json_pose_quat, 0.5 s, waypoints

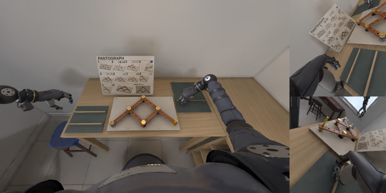R 485 -367 33, 0 0 -100, 1 100 0, 15, tips 15 32 124, 24 62 125, 7 63 125, -9 41 57, -21 40 52. L 502 413 151, 0 0 -100, -74 68 0, 41, tips 15 -19 124, 24 -75 125, 6 -75 125, -10 -40 65, -21 -39 59. Base. Head -9 53. Camera 124 -11 640, 60 -9 -80, -15 -99 0
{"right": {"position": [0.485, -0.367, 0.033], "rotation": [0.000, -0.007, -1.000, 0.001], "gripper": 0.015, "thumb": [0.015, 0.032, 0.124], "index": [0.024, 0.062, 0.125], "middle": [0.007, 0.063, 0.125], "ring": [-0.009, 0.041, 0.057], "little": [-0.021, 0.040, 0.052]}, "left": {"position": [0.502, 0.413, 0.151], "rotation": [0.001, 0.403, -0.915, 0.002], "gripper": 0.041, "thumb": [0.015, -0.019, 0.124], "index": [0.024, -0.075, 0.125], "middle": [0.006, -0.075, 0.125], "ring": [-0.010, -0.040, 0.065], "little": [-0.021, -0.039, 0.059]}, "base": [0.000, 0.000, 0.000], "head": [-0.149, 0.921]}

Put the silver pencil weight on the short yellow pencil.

{"right": {"position": [0.456, -0.341, 0.106], "rotation": [0.002, -0.004, -1.000, 0.002], "gripper": 0.000, "thumb": [0.017, 0.055, 0.115], "index": [0.023, 0.053, 0.122], "middle": [0.006, 0.050, 0.119], "ring": [-0.010, 0.043, 0.056], "little": [-0.021, 0.041, 0.052]}, "left": {"rotation": [0.001, 0.401, -0.916, 0.001]}, "base": [0.000, 0.000, 0.001]}
